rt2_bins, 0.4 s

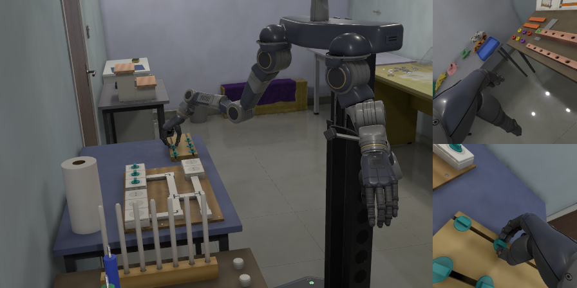R 347 -689 45, 0 0 -100, 96 -27 0, 18, tips 15 31 124, 24 63 125, 6 64 125, -10 40 66, -21 40 59. L 268 537 216, 0 0 -100, -50 -87 0, 96, tips 15 12 123, 21 -106 124, 4 -106 125, -13 -107 122, -28 -104 102. Base. Camera 1021 1361 772, -38 -87 -33, -91 42 -6

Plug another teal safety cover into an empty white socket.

0 128 128 127 128 128 128 222 128 132 128 128 125 128 128 124 128 128 128 128 128 128 128 128 128 128 128 128 128 0 128 128 128 128 128 128 128 128 128 128 128 128 128 128 128 128 128 128
